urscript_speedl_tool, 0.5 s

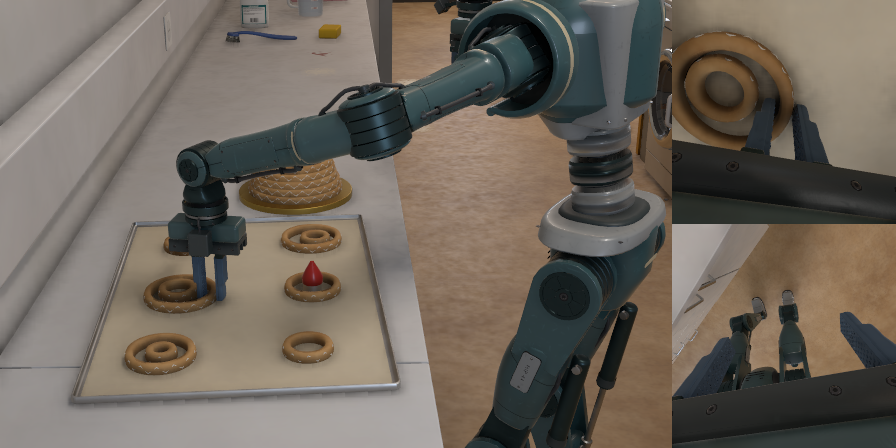R 266 468 1969, 0 100 0, 57 0 82, 110. L -205 671 1410, 0 100 -1, 98 0 -21, 20. Base. Camera 689, -1 37 93, 100 1 0

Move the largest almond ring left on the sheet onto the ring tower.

speedl(in_tool([0.000, 0.000, 0.000, 0.00, 0.00, 0.00]), a=5) # right
rq_move(0) # right
speedl(in_tool([0.000, 0.000, 0.001, 0.00, 0.00, 0.00]), a=5) # left
rq_move(234) # left
set_base([0.000, 0.000, 0.000])
